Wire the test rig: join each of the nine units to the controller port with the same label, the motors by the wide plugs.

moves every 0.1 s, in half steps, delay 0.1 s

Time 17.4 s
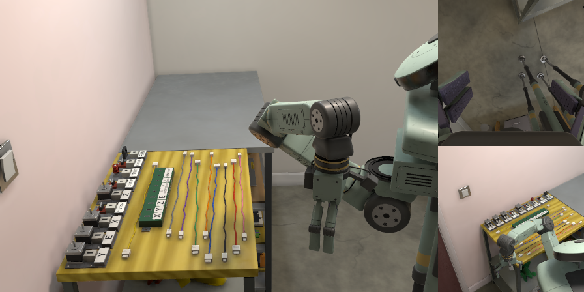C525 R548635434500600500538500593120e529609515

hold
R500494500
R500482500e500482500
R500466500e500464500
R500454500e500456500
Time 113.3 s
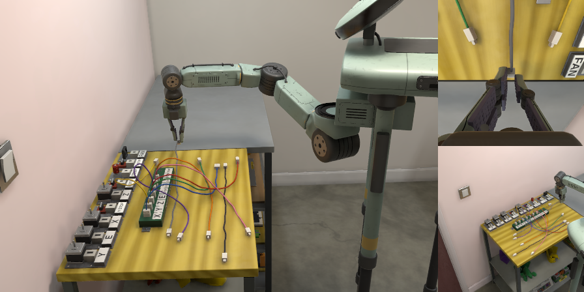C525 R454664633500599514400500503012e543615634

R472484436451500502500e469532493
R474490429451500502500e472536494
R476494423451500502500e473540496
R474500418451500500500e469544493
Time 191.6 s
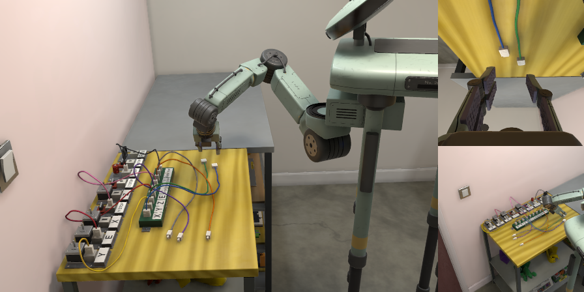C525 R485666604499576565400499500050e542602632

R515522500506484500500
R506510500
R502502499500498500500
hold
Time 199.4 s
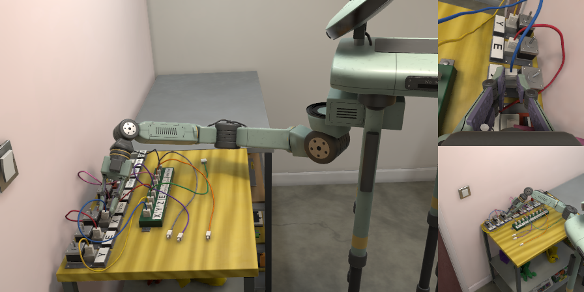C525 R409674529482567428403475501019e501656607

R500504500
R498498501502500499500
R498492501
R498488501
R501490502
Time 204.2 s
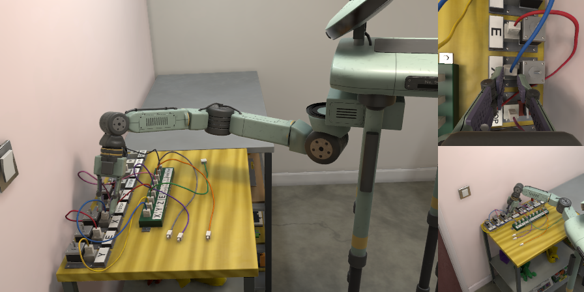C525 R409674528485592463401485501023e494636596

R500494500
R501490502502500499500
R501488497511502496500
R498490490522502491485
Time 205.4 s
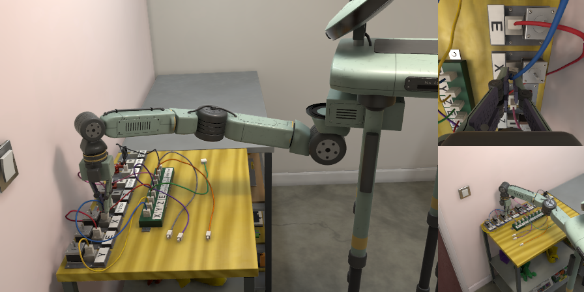C525 R408670525501600499400501502006e488626564

R496510500
R494508500
R496510500
R496514500
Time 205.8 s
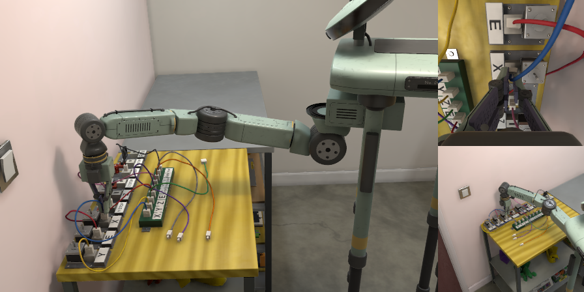C525 R408671526500600500400500502006e488626564

R497522499
R499528498
R499532498
R499536498
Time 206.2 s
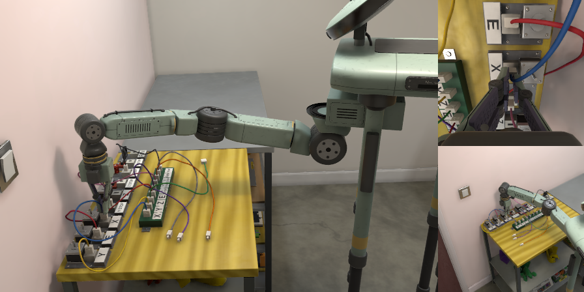C525 R407672526499600500400499502006e488627564

R499532498
hold
hold
R499512498
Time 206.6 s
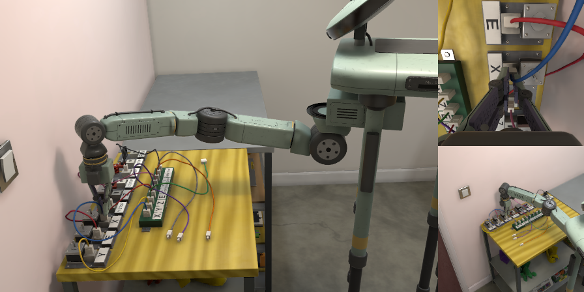C525 R407673526499600500400499502006e488627564

R499498498501500497516
R499494498
R502492499
Re501490502
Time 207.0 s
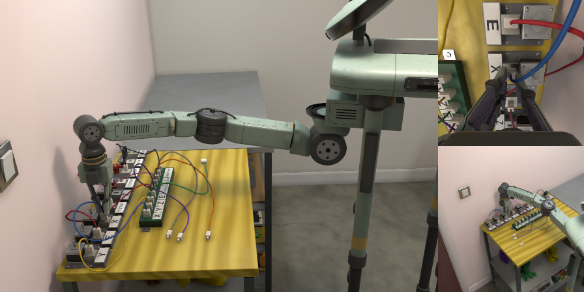C525 R407672525500600500400500502017e488627562

hold
hold
hold
R499488498
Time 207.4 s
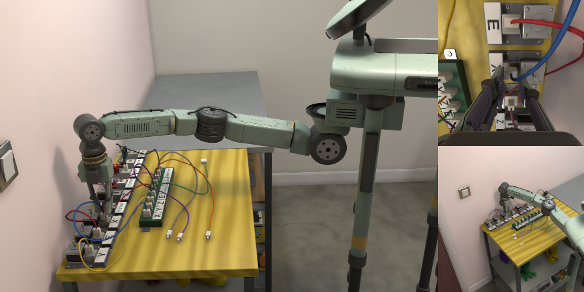C525 R407672526500600500400500502022e488626563

R500474500
R500454500
R502442499
R509438496502508499500
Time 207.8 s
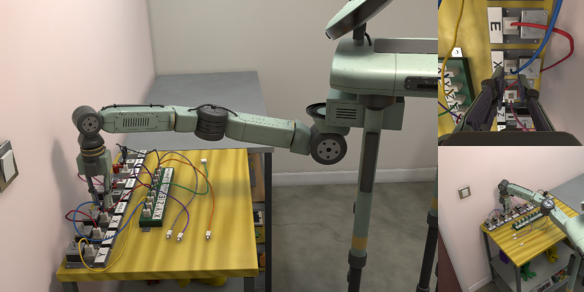C525 R407664525500600500400500502022e488623560

R517446495504518499500
R532460489507530497500
R544476487512540497500
R548486485514544497500e507480523
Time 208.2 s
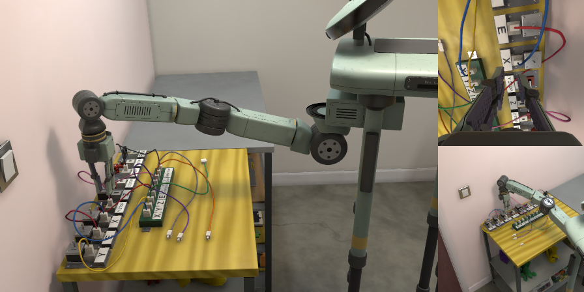C525 R412653524502600504402501519022e490618557

R547490488511544496500
R537494490509534496500
R521498494506520498500
R509500496501510497500
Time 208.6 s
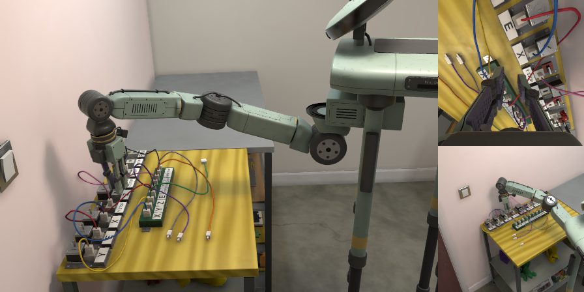C525 R421651521505599511411500546022e491614561

hold
R502500499
hold
hold
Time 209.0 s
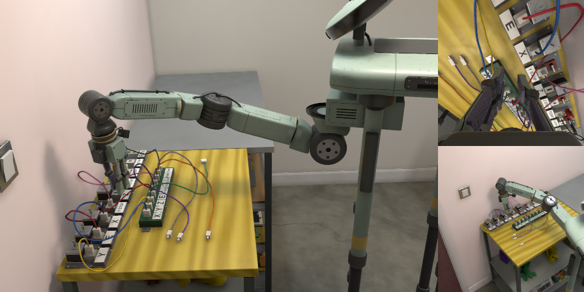C525 R422651521507599511413501548022e491614561

hold
B500501501
hold
hold
hold
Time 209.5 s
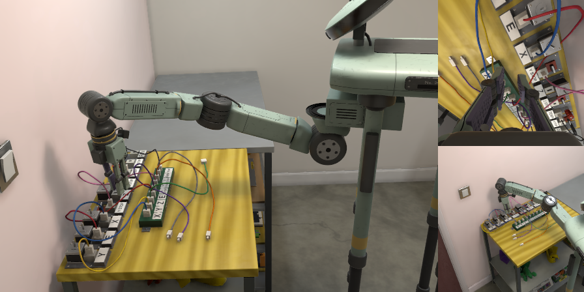C525 R422651520507599511412501548022e491614561

hold
R504496499502506499500
R512492497503514497500
R519488494505526496500
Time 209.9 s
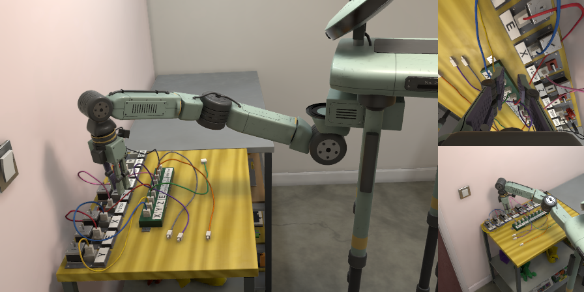C525 R423651520508599512414501551022e491614561

R526484494507536495500e503484486
R534480493509544490500e513470480
R540480493510552487500e516462476
R542484492510554487500e516462481
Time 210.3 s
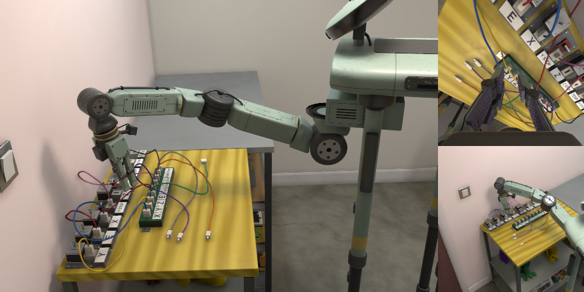C525 R429647518517598514433502574022e492611558

R540490493508554488500e514470492
R540496493506556487500e509476501
R541500494505556485500e507486517
R542502496504556483500e500498532
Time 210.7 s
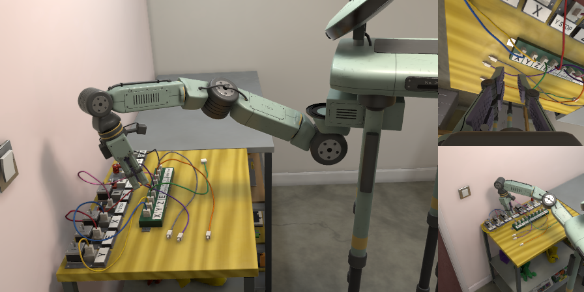C525 R438645517531595509469501595022e495603556

R542502496501556482500e496510549
R541502494500554483500e496520564
R542502496498556484528e494526578
R542500496496556484500e498530587
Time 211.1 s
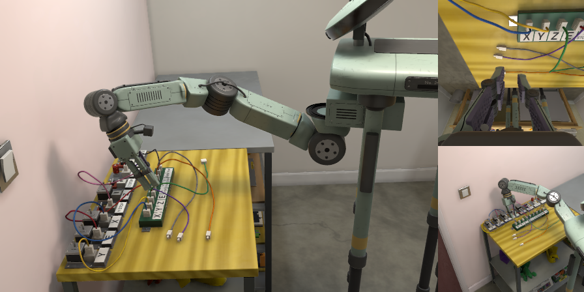C525 R447646516544590494511501599022e495605566

R540500497494554485500e505530588
R542500496494556485500e514530594
R544502497492558486500e518536598
R544506497490556487500e526546602
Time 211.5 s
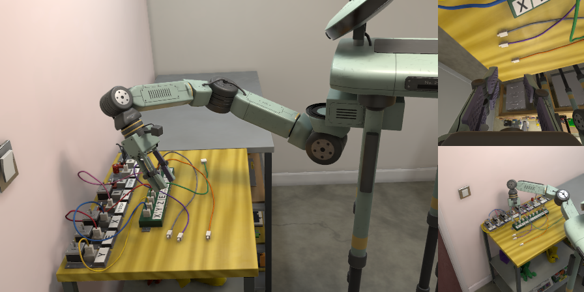C525 R457646515546584472551501586047e497610585

R542512498488554487500e533546599
R544518497487556488500e539550598
R544524497486556491500e550554598
R544534497486554493500
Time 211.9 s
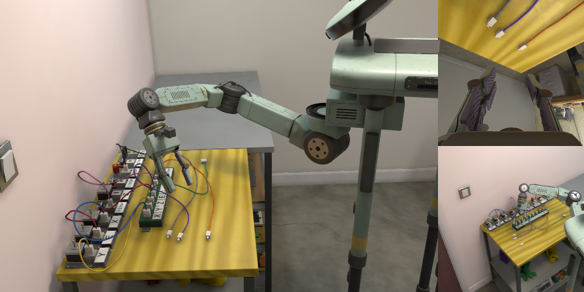C525 R467649514536577448582501557050e504620608

R545544495484554493500
R545556495483556496500
R544562497483554496500e586516575
R542560496486548497500e581490556
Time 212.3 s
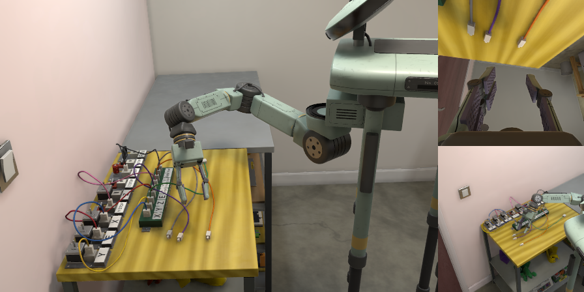C525 R477660513513569429598501519050e519628627

R535556497489540500500e569474539
R525542497492530501500e548476522
R514524499494518500500e528484510
R506512500
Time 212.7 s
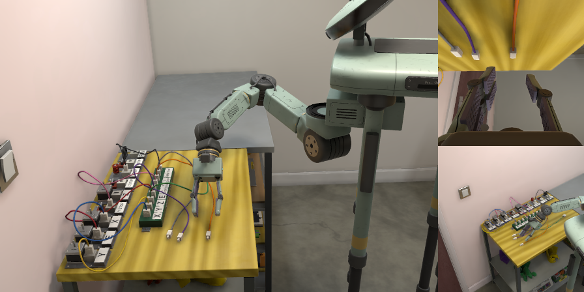C525 R484670512493564423600500491050e534624636

R503504501500502500500
hold
hold
R499508496500500500468
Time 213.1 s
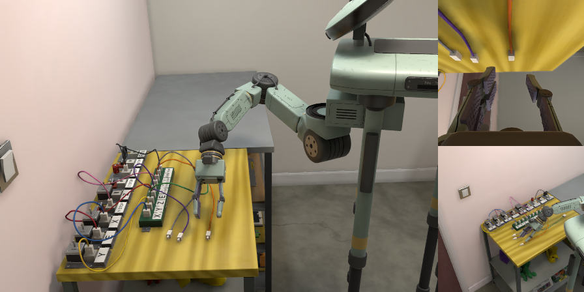C525 R484671512492563423599500489050e536623637

R499518492
R499528487500498500500
R500536485
R499534487
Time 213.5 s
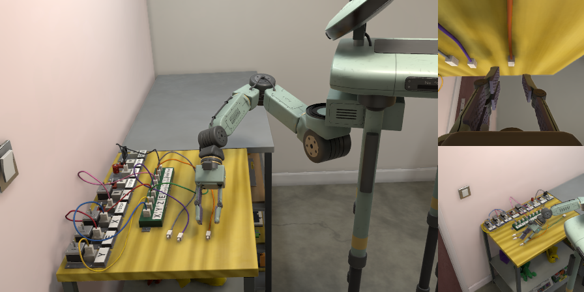C525 R484676510492563423599500490033e533624636

R500526494
R501518497
R500512500
hold
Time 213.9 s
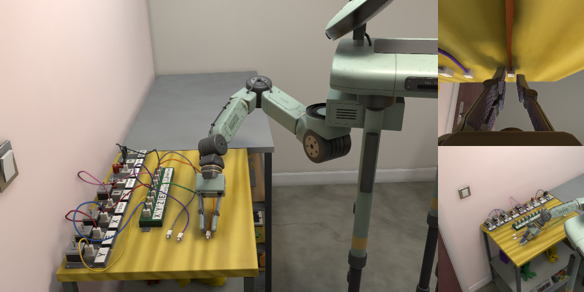C525 R484681509492563423599500490018e531625635

hold
R500502500500500500482
hold
hold
hold
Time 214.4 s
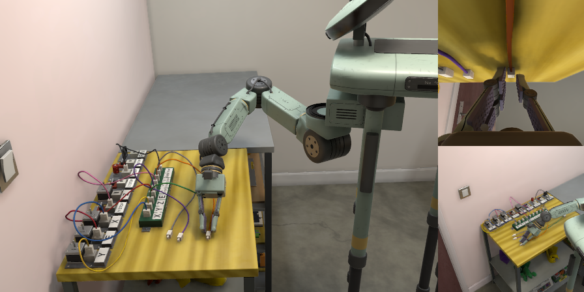C525 R484681509492563422599500490015e531626635

hold
hold
hold
hold
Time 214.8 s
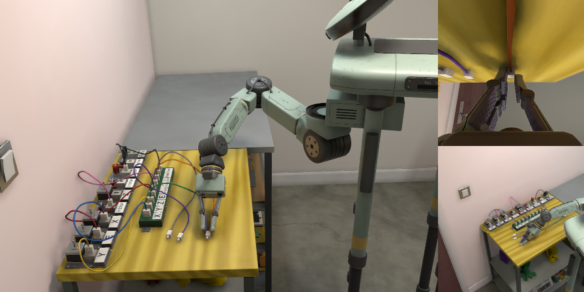C525 R484681509492563422599500490011e531626635

R500496500502496499500
R498488501506494500500
R494474502511490500500
R491460504515484500500
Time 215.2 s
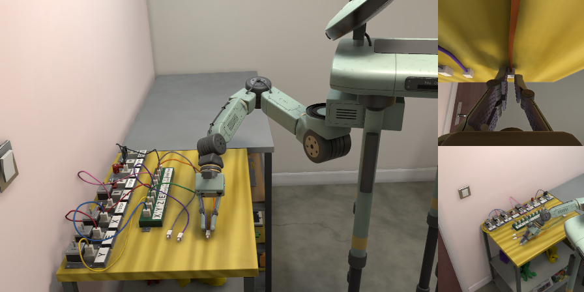C525 R484680509494564424600500492011e530625634

R486442512518480501500
R476424527520478503500e484460476
R467408541524476501500e483456474
R461402552525474503500e471480471
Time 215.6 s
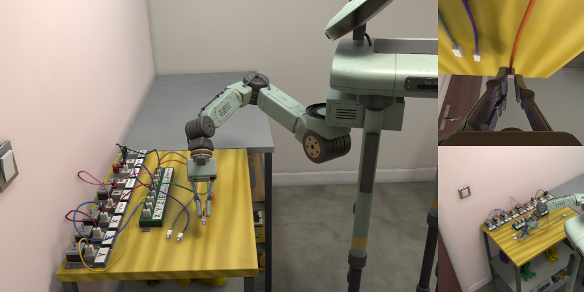C525 R480668512503574433600502506011e526619630

R455408559527470504500e462486464
R449422561531466507500e454486454
R448440559535462512500e454474445
R445456561538460515500
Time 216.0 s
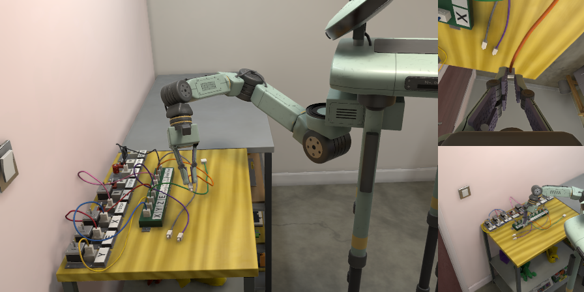C525 R471648525513586451596501528011e519615623

R443468562540458519500
R442482560539456523500
R438490561536456526500e490466465
R435496563533456530500e498474479
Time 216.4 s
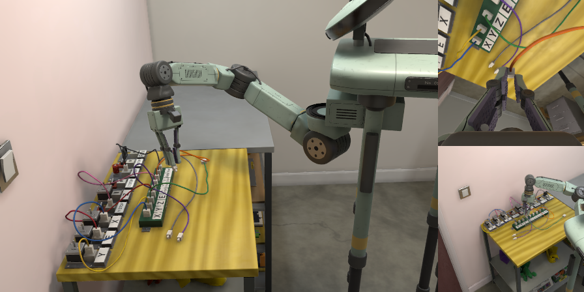C525 R459640538512597481582501557011e512608611

R434500565530458531500e504484494
R430502567529456534500e511490506
R429510570526456537500e517500521
R427518570522458539500e522518539
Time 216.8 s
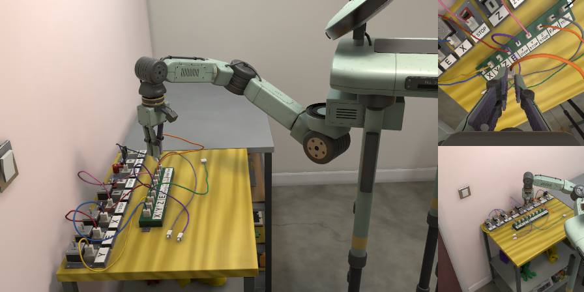C525 R445640552492600504558502581011e513604609

R422530574518458540500e517552553
R420544575516458541500e521568563
R424558574514460540500e531570565
R430564567510462537500e538568562
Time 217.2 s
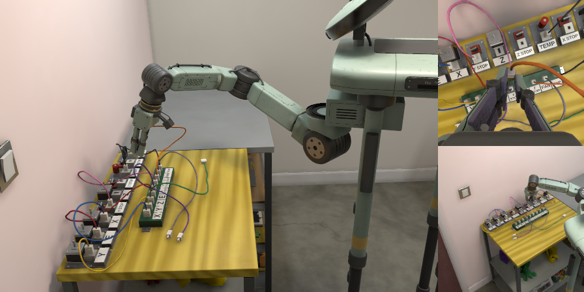C525 R428646567462592510529502596011e517613619

R441566556506468530500
R455566544503476525500
R471564529502484516500
R484558515502490510500
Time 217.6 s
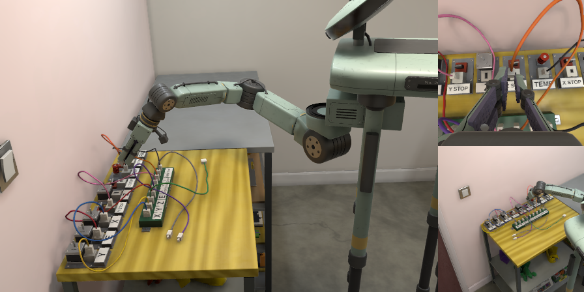C525 R416660579441581503506500600011e523627630

R493546505e508524510
R498538501
R500524500
R502516499
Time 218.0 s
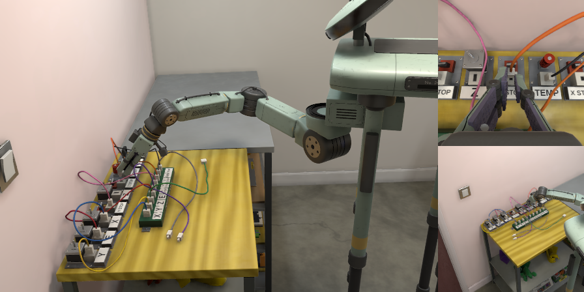C525 R413670581437578501502500600011e525634633

hold
hold
hold
R499502503502500499500
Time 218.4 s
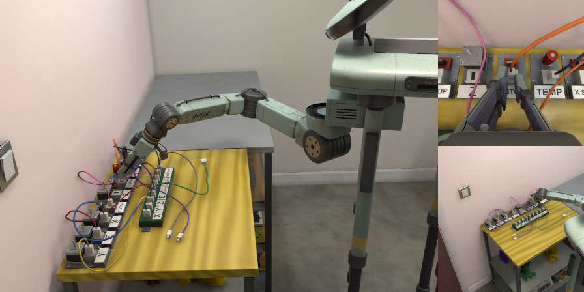C525 R414672581437578501502500600011e525635633

R499506503504502500500
R498508501504502500500
R499508498
R500508500
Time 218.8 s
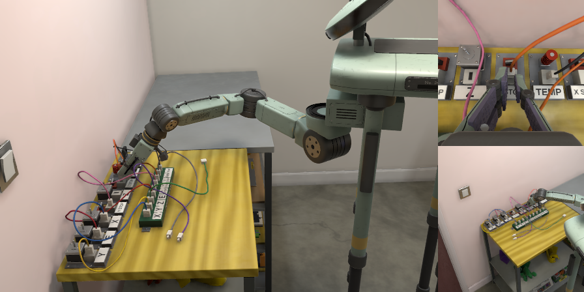C525 R413673582437578504503497600011e524635632

R500510500
R500508500
R500508500
R498508501
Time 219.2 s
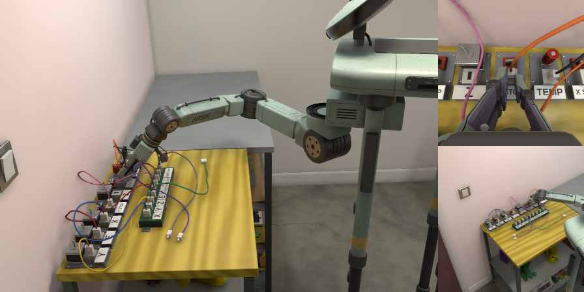C525 R413674581437578504503497600011e524636633

R498508501
hold
R498508501501500497500
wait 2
R496512501
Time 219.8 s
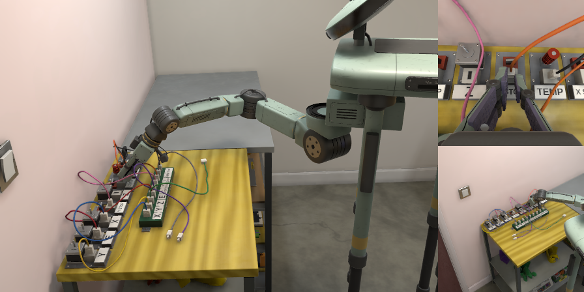C525 R413675581437578504502497600011e524636632

R496516501
R496518501
R496522501
R494526502
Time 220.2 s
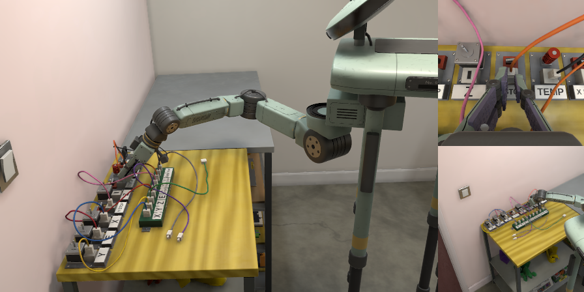C525 R413675581437577504502497600011e524636632

R494524502
R494522502
hold
hold
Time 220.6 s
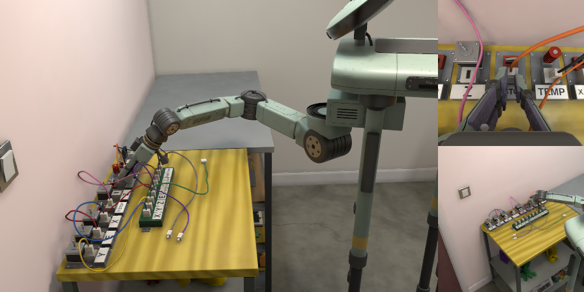C525 R413676581436577504502497600011e524637633

R496516501e497496497
R496508501
R498502501
R498496501
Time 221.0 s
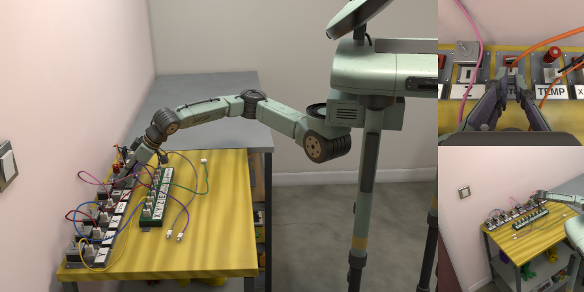C525 R413676581437578504502497600011e524636633

hold
hold
R500496500501500502510
R500496500501500502506
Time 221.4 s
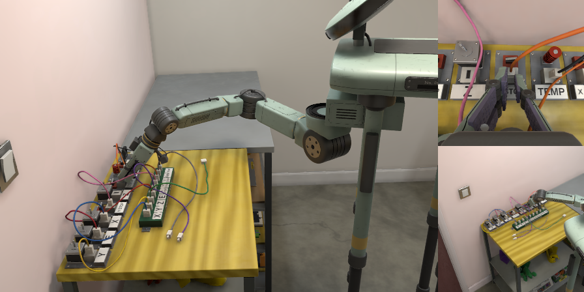C525 R413676581438579504502497600011e524636632

hold
hold
hold
hold
R506494500
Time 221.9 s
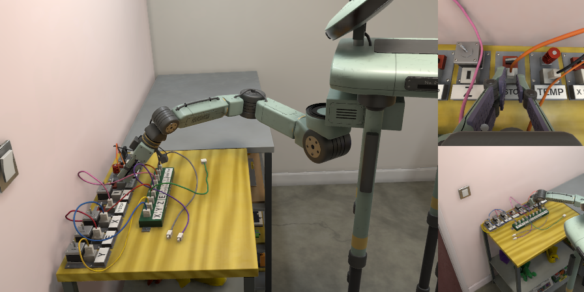C525 R413675581438578504502496600017e524636632

R515482500
R526466500
R537452500499498498500e524472512
R546438503499492492500e531460513
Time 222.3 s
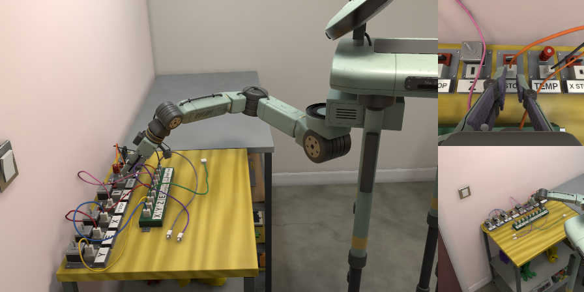C525 R418670581438578504502497600017e526634634

R554426511501484487500
R556420521504474477500
R556424527505466470500
R555440530506460465500
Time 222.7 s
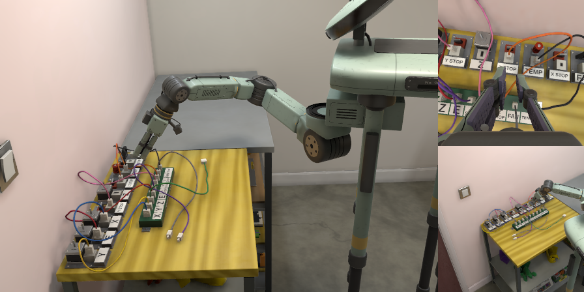C525 R429653585448585497487496599017e533625636

R554456532509456462500
R552474533513454462500
R552490533516454464500e490474485
R552498533518454465500e490474485
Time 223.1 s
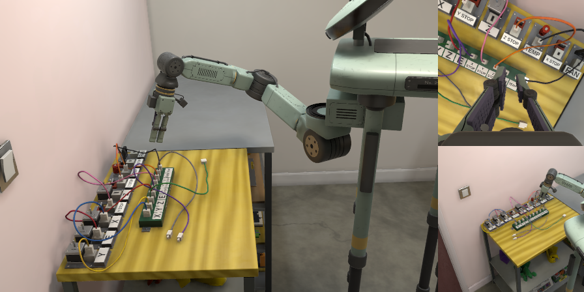C525 R441645592475596491454496589017e533619634

R551500531522454468533e487476484
R551500529527454470500e487476484
R548502528527456472500e494472485
R546502529530456473500e509452484
